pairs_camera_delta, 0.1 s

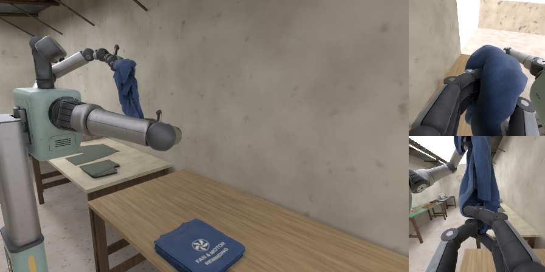R -321 -64 1344, -76 -24 61, 65 -17 74, 0, tips 0 5 141, 23 -13 139, 0 16 150, -23 -13 139. L -436 -377 1420, 75 48 -47, -61 19 -77, 11, tips 0 31 144, 23 5 144, 0 2 145, -23 6 143. Base. Camera 804, 1 -97 -24

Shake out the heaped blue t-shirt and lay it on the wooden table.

R: position x=+15 y=-29 z=-18 rotation rx=-1.2 ry=+2.9 rz=-0.3 thumb thumb_x=+0 thumb_y=+20 thumb_z=-16 index index_x=+0 index_y=-1 index_z=-1 middle middle_x=+0 middle_y=-32 middle_z=-14 ring ring_x=+0 ring_y=+0 ring_z=+0 | L: position x=-13 y=+5 z=+10 rotation rx=+0.0 ry=-1.4 rz=-0.3 grip=-11 thumb thumb_x=+0 thumb_y=-31 thumb_z=-11 index index_x=+0 index_y=+12 index_z=-7 middle middle_x=+0 middle_y=+15 middle_z=-8 ring ring_x=+0 ring_y=+10 ring_z=-6 | base forward=+0 left=+0 turn_left=+0.0
